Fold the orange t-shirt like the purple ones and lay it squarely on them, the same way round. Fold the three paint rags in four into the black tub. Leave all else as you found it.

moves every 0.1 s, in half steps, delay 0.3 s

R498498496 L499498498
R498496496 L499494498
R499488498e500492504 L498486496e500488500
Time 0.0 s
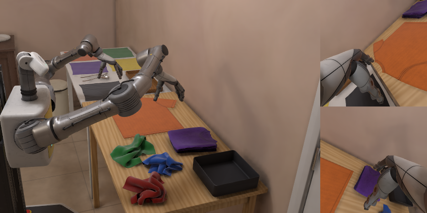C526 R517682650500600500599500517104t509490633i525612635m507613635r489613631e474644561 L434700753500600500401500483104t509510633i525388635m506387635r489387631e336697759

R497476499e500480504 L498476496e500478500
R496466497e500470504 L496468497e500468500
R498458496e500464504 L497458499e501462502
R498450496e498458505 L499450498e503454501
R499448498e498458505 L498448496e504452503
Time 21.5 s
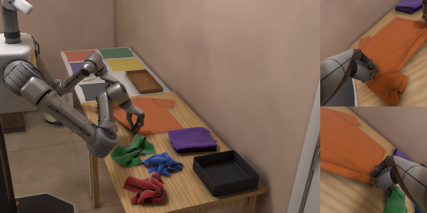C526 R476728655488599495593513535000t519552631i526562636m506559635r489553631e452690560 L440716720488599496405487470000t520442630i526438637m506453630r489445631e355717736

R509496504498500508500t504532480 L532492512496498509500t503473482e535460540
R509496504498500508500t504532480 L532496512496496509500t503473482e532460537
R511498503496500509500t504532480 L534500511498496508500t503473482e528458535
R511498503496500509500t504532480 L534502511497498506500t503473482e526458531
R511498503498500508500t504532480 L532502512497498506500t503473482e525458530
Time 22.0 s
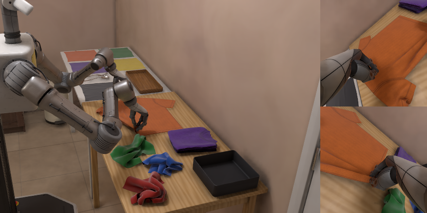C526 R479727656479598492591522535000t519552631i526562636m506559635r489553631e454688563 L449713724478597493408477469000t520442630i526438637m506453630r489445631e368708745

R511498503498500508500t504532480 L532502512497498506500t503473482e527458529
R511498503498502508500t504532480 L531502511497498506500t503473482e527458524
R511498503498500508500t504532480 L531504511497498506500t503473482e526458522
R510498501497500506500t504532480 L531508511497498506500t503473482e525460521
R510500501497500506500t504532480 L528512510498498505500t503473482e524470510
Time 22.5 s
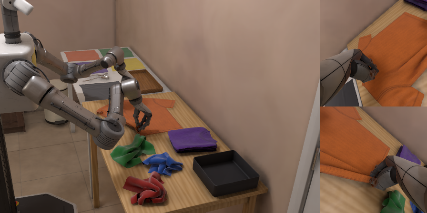C526 R482727657471595489589531534000t519552631i526562636m506559635r489553631e456685567 L458714727471595490411469467000t520442630i526438637m506453630r489445631e375696753

R511502503498500505500t504532480 L529516512498498505500t503473482
R511504503498500505500t504532480 L529520512497500504500t503473482
R510504501498500505500t504532480 L528522510497500504500t503473482
R508502502498500505500t504532480 L524522507497500504500t503473482
R507502501498500505500t504532480 L519520506499500503500t503473482
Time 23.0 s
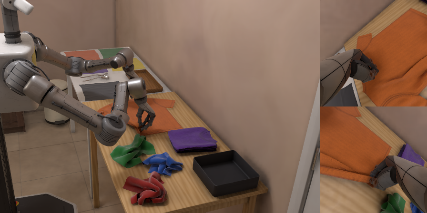C526 R485727658465593487587538533000t519552631i526562636m506559635r489553631e458683570 L467718731464592487414462467000t520442630i526438637m506453630r489445631e382687757

R504502500t504532480 L514516504499500503500t503473482
Rt504532480 L508508502t503473482
R500500500500500500500t504532480 Lt503473482
Rt504532480 Lt503473482
R497498499t504532480 Lt503473482
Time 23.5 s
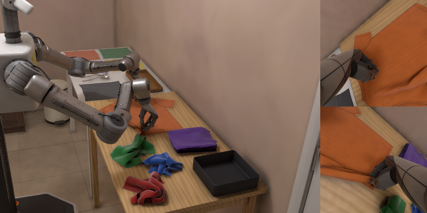C526 R487728659461591485585542532000t519552631i526562636m506559635r489553631e459682573 L472723733460590485415457468000t520442630i526438637m506453630r489445631e387687754

Rt504532480 Lt503473482i494528487
Rt504532480 L494496494502504499500t502477486i494527488m499501500r500499500
Rt504532480 L488492491503510496500t500491496i496519493m500496503
Rt504532480 L480488488501516493500t497511503i498506497m501489504r500495500
Rt504532480 L474486485500522491500t497517505i499501499m501487505r500494500
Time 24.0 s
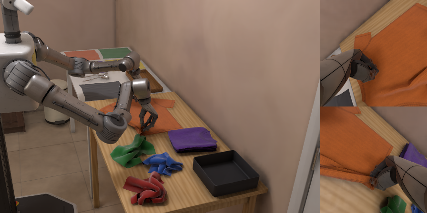C526 R487728659461591485585542532000t519552631i526562636m506559635r489553631e459682573 L473723733461591485415458468000t520442630i526438637m506453630r489445631e387687754

Rt504532480 L468486483501526490500t497514504i499502499r500496500
Rt504532480 L466484480501528490500i499500499m500493503
Rt504532480 L463484479501530490500t499506500i499498499m500496500r500498500
Rt504532480 L462486475500532488500t499504500i500497500m500497500r500497500
Rt504532480 L460488476499532489500
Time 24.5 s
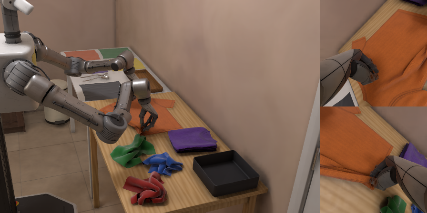C526 R487728659461591485585542532000t519552631i526562636m506559635r489553631e459682573 L467720730466594494407465484001t517458634i525440636m507441635r489439631e381688757

Rt504532480 L460488476499532489500i500498500m500498500
Rt504532480 L461490478500532491500t499503500i500497500m500496500r500497500
Rt504532480 L463494479498530492500t499504500i500496500r500497500
Rt504532480 L465496478496530493500t500503500i500498500
Rt504532480 L463500479496530493500i500499500r500498500
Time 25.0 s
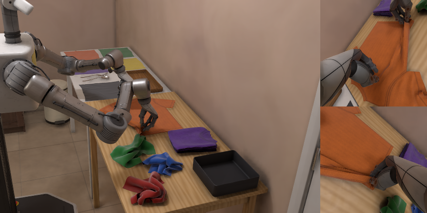C526 R487728659461591485585542532000t519552631i526562636m506559635r489553631e459682573 L457717724476597504404476513009t516462634i525436635m507437635r489436631e370688762

Rt504532480 L462502480495532491500t500502500i500498500m500497500r500497500
Rt504532480 L461504478495534491500i500497500
Rt504532480 L460508476493534492500t500503500i500497500m500497500r500497500
Rt504532480 L460510476493534492500
Rt504532480 L461510478494534494500t500503500i500498500m500498500r500497500
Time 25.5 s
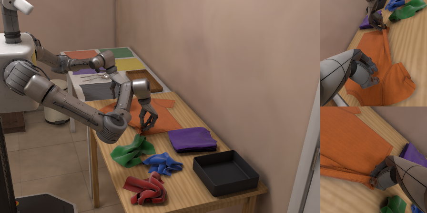C526 R487728659461591485585542532000t519552631i526562636m506559635r489553631e459682573 L447718719486599507410484542018t516466634i525432635m507432635r489432631e359688766

Rt504532480 L463512477494534494500i500498500m500498500
Rt504532480 L466512480494532494500t500503500i500497500m500497500r500498500
Rt504532480 L470514482493528495500
Rt504532480 L476514486494524497500t500503500i500498500m500497500r500498500
Rt504532480 L483514489495520496500t499505500i500495500m500495500r500494500
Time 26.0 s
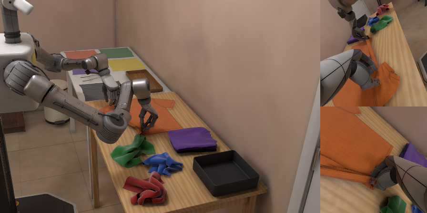C526 R487728659461591485585542532000t519552631i526562636m506559635r489553631e459682573 L437721713495600505428493569025t515470634i525429635m507429635r489428631e349687769

Rt504532480 L488516491496516497500t499508500i500492500m500492500r500491500
Rt504532480 L492518493497512499500t499509500i500491500m500492500r500491500
Rt504532480 L493522495497510499500
Rt504532480 L494524497496510497500
Rt504532480 L495524496496508497500
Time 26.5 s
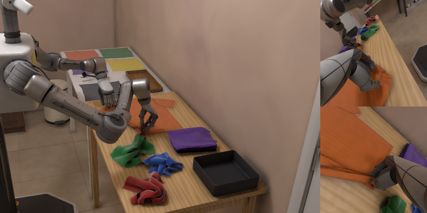C526 R487728659461591485585542532000t519552631i526562636m506559635r489553631e459682573 L433725710499600501443499582041t514478634i525421635m507420635r489419632e344686770

Rt504532480 L497524495499506498500
Rt504532480 L495522496500504500500
Rt504532480 L496516497500504500500
Rt504532480 L499508498
Rt504532480
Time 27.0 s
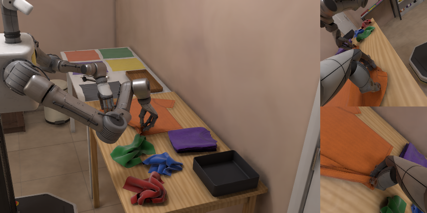C526 R487728659461591485585542532000t519552631i526562636m506559635r489553631e459682573 L432732709501600499449502586049t513482634i525416635m507417635r489416632e342688769

Rt504532480 Lm500499500
Rt504532480
Rt504532480 Lt500498500m499500500r500501500
Rt504532480 Li500501500r500504500
Rt504532480 Lt501491499i500504500m500502500r500506500
Rt504532480 Lt501485497i499508499m500504499
Rt504532480 Lt501482497i499510499m500505499r500503500
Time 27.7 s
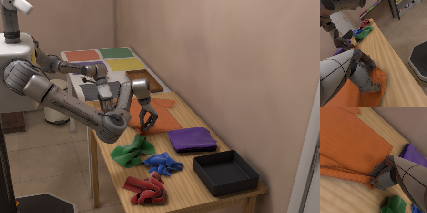C526 R487728659461591485585542532000t519552631i526562636m506559635r489553631e459682573 L432734709501600499451501587049t513482634i525416635m506417635r489416632e342689768

Rt504532480 Lt501486497i499509498m500506499r500503500
Rt504532480 Lt500491499i500506499m500505500r500504500
Rt504532480 Lt499494499i500505499m500505500r500505500
Rt504532480 Lt499497500i500504500m500504500r500505500
Rt504532480 Lt499496499i500505500m500505500r500505500
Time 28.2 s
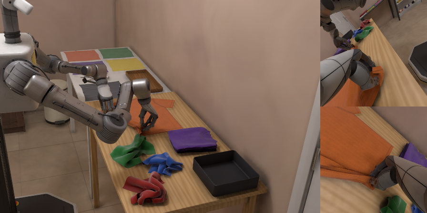C526 R487728659461591485585542532000t519552631i526562636m506559635r489553631e459682573 L432734709501600499451502587021t517463631i524428634m506423634r489423632e342689768

Rt504532480 Lt499497500i500503500
Rt504532480 Lt499495499i500504500m500504500r500504500
Rt504532480 Lt499496500m500503500
Rt504532480 Lt499495499i500504500m500504500r500504500
Rt504532480 Lt499496499i500504499
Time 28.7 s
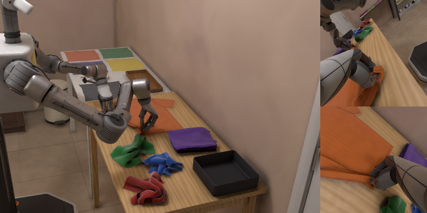C526 R487728659461591485585542532000t519552631i526562636m506559635r489553631e459682573 L432734709501600499450502587009t517458631i524434633m506430634r489430632e342689768

Rt504532480 Lt499495498i500505499m500504499r500504500
Rt504532480 Lt499495498m500504499
Rt504532480 Lt499495498
Rt504532480 Lt499495499i499505499r500502500
Rt504532480 Lt499494499
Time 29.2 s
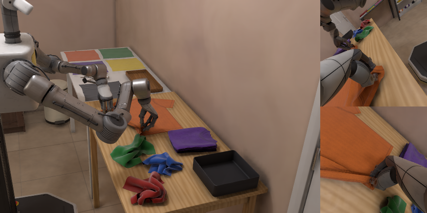C526 R487728659461591485585542532000t519552631i526562636m506559635r489553631e459682573 L432734709501600499450502587002t518454631i524437634m506434634r489436632e342689768

Rt504532480 Lt500494498m500503499
Rt504532480 Lt500493497i499506498m500504499r500502499
Rt504532480 Lt500493497
Rt504532480 Lt500493497
Rt504532480 Lt500493497
Rt504532480 Lt500493497
Rt504532480 Lt500493497
Rt504532480 Lt500492497
Rt504532480 Lt500492498
Rt504532480 Lt500492497
Rt504532480 L499496498500500500500t500492497
Rt504532480 L500492500t500492497i500507498r500501500
Rt504532480 L501486502499500503500t500492497m500503499
Rt504532480 L503478501t500492497i499507498
Rt504532480 L505474502499502503500t500492497
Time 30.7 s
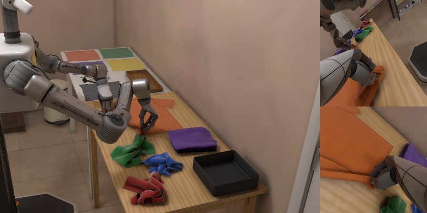C526 R487728659461591485585542532000t519552631i526562636m506559635r489553631e459682573 L432734709501600498451502587001t518454631i524437634m506437634r489439631e342689769

Rt504532480 L505472502500502504500t500492497r500501500
Rt504532480 L506472503500502504500t500492497m500503499
Rt504532480 L507472505498502505500t500491497
Rt504532480 L507472505498502505500t500491497
Rt504532480 L510470506498502505500t500491497m500504499
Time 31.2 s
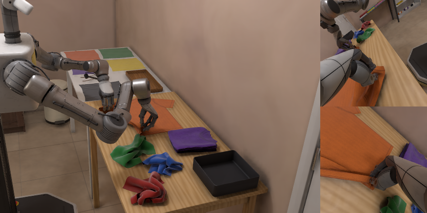C526 R487728659461591485585542532000t519552631i526562636m506559635r489553631e459682573 L433728710498600498451501587001t518454632i524438635m506437634r489440631e345685770

Rt504532480 L513470507497502506500t500491497i499508497
Rt504532480 L518468508497502506500t500491497r500501500
Rt504532480 L521468509497502506500t500491497
Rt504532480 L522468511496502509500t500491496
Rt504532480 L523470513496502509500t500491496
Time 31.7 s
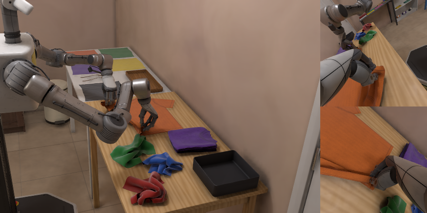C526 R487728659461591485585542532000t519552631i526562636m506559635r489553631e459682573 L436720712492600496453500588001t518454632i524437635m507437635r489441631e350681772

Rt504532480 L525474512497502506500t500491496
Rt504532480 L530476513497502506500t500491497
Rt504532480 L536478517496502509500t500490497
Rt504532480 L542480518497504511500t500490497
Rt504532480 L545482521496504509500t500491496
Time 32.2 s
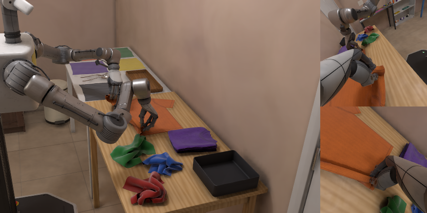C526 R487728659461591485585542532000t519552631i526562636m506559635r489553631e459682573 L442713716485599492455500589001t518454632i524438635m507438635r489441631e359676773

Rt504532480 L542484518496502509500t500490496i499509497m500504498r500501500
Rt504532480 L532488512497502506500t500491496
Rt504532480 L519492506499502503500t500490496
Rt504532480 Lt500490496
Rt504532480 L499498498t500490496
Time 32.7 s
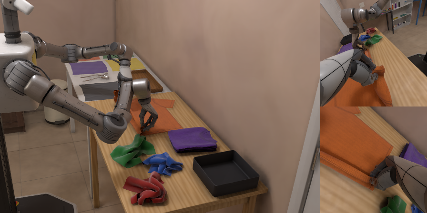C526 R487729659461591485585542532000t519552631i526562636m506559635r489553631e459682573 L454708721476596488457501590000t518454632i524437635m507438635r489442631e372673771

Rt504532480 L499498498t500490496
Rt504532480 Lt500490496
Rt504532480 Lt500490496
Rt504532480 Lt500490496
Rt504532480 Lt500490496
Rt504532480 Lt500490496
Rt504532480 Lt500490496
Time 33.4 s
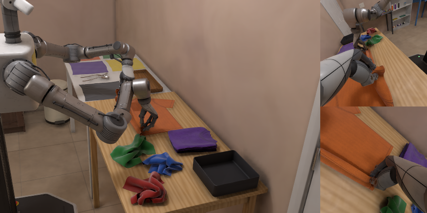C526 R487728659461591485585542532000t519552631i526562636m506559635r489553631e459682573 L455708722475596488458500591000t518454632i524437635m507438635r489442631e376672770

Rt504532480 L502498499t500490496
Rt504532480 L508500502499500503500t500490496
Rt504532480 L516502505498500505500t500490496
R499500498499500503500t504532480 L524504510498502508500t500490496
Rt504532480 L530506513496502509500t500490496
Rt504532480 L533508514496502509500t500490496
Rt504532480 L534510516497502511500t500490496
R498498496498500501500t504532480 L533510514497500511500t500490496
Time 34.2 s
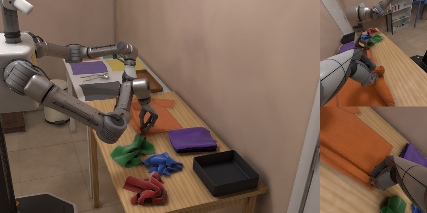C526 R487729659460590485584543532000t519552631i526562636m506559635r489553631e459682573 L459709723471595487459500591000t518454632i524437635m507438635r489442631e380671768

R498500496499500503500t504532480 L530510513497500511500t500490496
Rt504532480 L526514513497502511500t500490496
Rt504532480 L525516512496502509500t500490496
R498500496499500503500t504532480 L526518511496502509500t500490496
Rt504532480 L526520511499502510500t500490496
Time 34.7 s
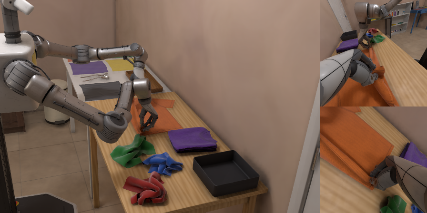C526 R487729659459590484584544532000t519552631i526562636m506559635r489553631e459682574 L468712728461591482459500591000t518454632i524437635m507438635r489442631e393670761

Rt504532480 L524524510499502510500t500490496
R497498499498500501500t504532480 L521524509499500510500t500490496
Rt504532480 L519520510498500508500t500490496
Rt504532480 L510514506498500505500t500490496e581456401
R500500496501500502500t504532480 L497506495502502504500t500490496e550476432
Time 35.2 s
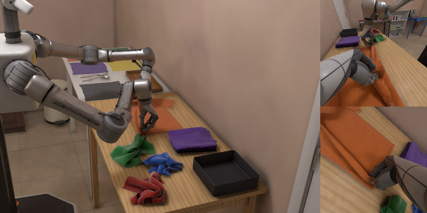C526 R487729659457589484583545532000t519552631i526562636m506559635r489553631e459682574 L475718732452585479461501592000t518454632i524438635m507437635r489442631e407666749

Rt504532480 Lt500490496e519492469
Rt504532480 Lt500490496
Rt504532480 Lt500490496
Rt504532480 Lt500490496
Rt504532480 Lt500490496
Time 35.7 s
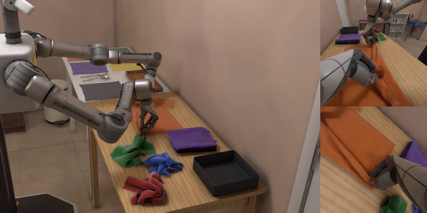C526 R487729659456588484583547532000t519552631i526562636m506559635r489553631e459682574 L478722733447582477461500592000t518454632i524438635m507437635r489442631e422659733

Rt504532480 Lt500490496
Rt504532480 Lt500490496
Rt504532480 L489496497t500490496e486512512
R497498499t504532480 L486498496501500497500t500490496e469530535
Rt504532480 L483502493t500490496e459534538
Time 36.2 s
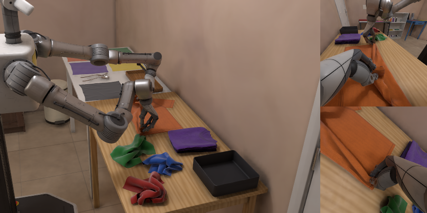C526 R487729659456588484583547532000t519552631i526562636m506559635r489553631e459682574 L478722733447582478461500592001t518454632i524438635m507437635r489442631e422659732

R495498498t504532480 L479506491501498497500t500490496e466530534
Rt504532480 L479508491501498497500t500490496
R495500496t504532480 L479508491500500496500t500490496
Rt504532480 L480508493500500496500t500490496
R495500496t504532480 L482508492t500490496
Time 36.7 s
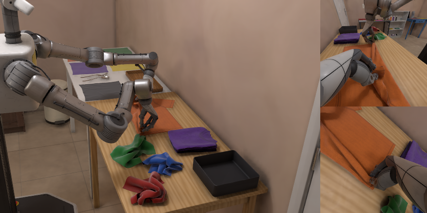C526 R486729659456588484583547531000t519552631i526562636m506559635r489553631e459682574 L476723732449583479461499592000t518454632i524438635m507437635r489442631e414666741

Rt504532480 L482508492501500497500t500490496
R496500497t504532480 L483506493501500497500t500490496
Rt504532480 L488504495501498497500t500490496
R496498497t504532480 L491504496t500490496
Rt504532480 Lt500490496
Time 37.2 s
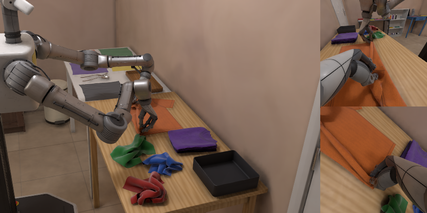C526 R486730658456588484583547532000t519552631i526562636m506559635r489553631e459682574 L472726731452585480462500592000t518454632i524438635m507437635r489442631e405673747

Rt504532480 Lt500490496
Rt504532480 Lt500490496
Rt504532480 Lt500490496
Rt504532480 Lt500490496
Rt504532480 Lt500490496
Rt504532480 Lt500490496
Rt504532480 L495496496t500490496
Rt504532480 Lt500490496
Rt504532480 Lt500490496
Rt504532480 Lt500490496
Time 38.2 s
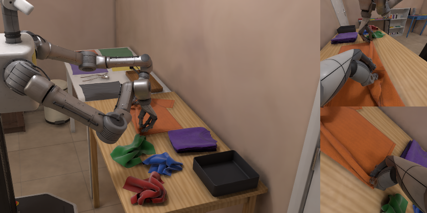C526 R486730658456588484583547532000t519552631i526562636m506559635r489553631e459682573 L470727731452586480461500592000t518454632i524438635m507437635r489442631e403675749

Rt504532480 Lt500490496
Rt504532480 L496496497t500490496
R496496497t504532480 L495488496501500497500t500490496
R494494497499500498500t504532480 L493480495502500495500t500490496
R494494497501500497500t504532480 L487472493503500494500t500490496
R492492498503500496500t504532480 L482468492503500494500t500490496
R491492496503500496500t504532480 L481466490502500495500t500490496
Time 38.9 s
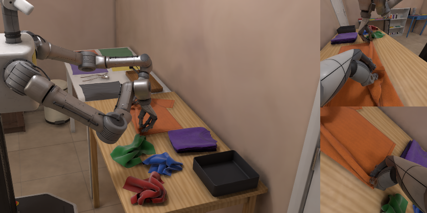C526 R485730658456588484583547532000t519552631i526562636m506559635r489553631e459682573 L470726730453586480461500592000t518454632i524438635m507437635r489442631e401675750

R491492496501500497500t504532480 L481466490501500493500t500490496
R491492496500500496500t504532480 L478470489502500492500t500490496
R491492496502500495500t504532480 L477476487503500494500t500490496
R490494494503500496500t504532480 L474478487503500494500t500490496
R492496493501500497500t504532480 L472480486502498495500t500490496e470500521
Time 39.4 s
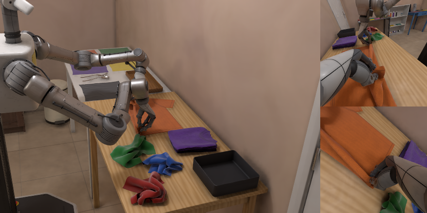C526 R484728658459590485584544532000t519552631i526562636m506559635r489553631e458683572 L466719728459589482461500592000t518454632i524438635m507437635r489442631e393677756

R492498493501500497500t504532480 L466484484502498495500t500490496
R489498497503500496500t504532480 L464486483501498493500t500490496
R488498495503500496500t504532480 L466488484502498492500t500490496
R487500493502500495500t504532480 L467492486503500494500t500490496
R487500493t504532480 L469496485502500495500t500490496
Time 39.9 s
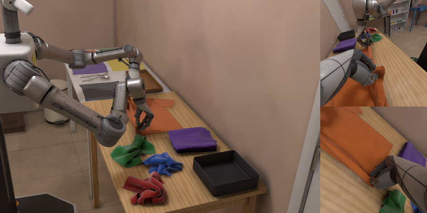C526 R482727657462592486586540532000t519552631i526562636m506559635r489553631e458684569 L460714725465592485460500592000t518454632i524438635m507437635r489442631e384678762

R488500495501500497500t504532480 L470500487502500492500t500490496
R490498494501500497500t504532480 L473504488502500492500t500490496
R490498494501500497500t504532480 L474506489503500494500t500490496
R491500496501500497500t504532480 L479504491502500495500t500490496
Rt504532480 L485502494501500497500t500490496
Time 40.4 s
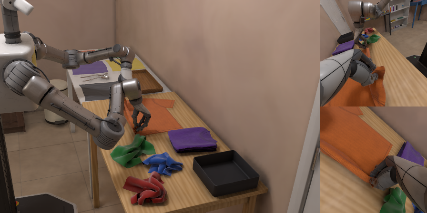C526 R479727656466593487587536533000t519552631i526562636m506559635r489553631e456685567 L451712722472595488460500592000t518454632i524438635m507437635r489442631e374680766

Rt504532480 L493500495t500490496
Rt504532480 Lt500490496
Rt504532480 Lt500490496
Rt504532480 Lt500490496
Rt504532480 L497498499501500497500t500490496
